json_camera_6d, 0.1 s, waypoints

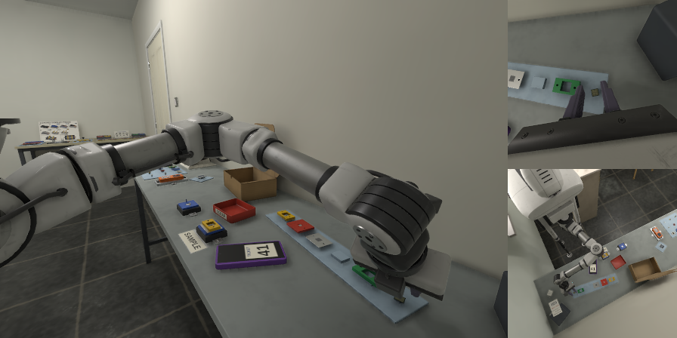R 250 192 385, 46 64 62, 71 15 -69, 30. Camera 328, -2 -97 -24
{"arm": {"position": [0.250, 0.192, 0.385], "rotation": [0.530, -0.757, 0.382, 0.709, 0.149, -0.689], "gripper": 0.030}}

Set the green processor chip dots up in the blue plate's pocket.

{"arm": {"position": [0.251, 0.208, 0.389], "rotation": [0.530, -0.757, 0.382, 0.709, 0.149, -0.689], "gripper": 0.030}}
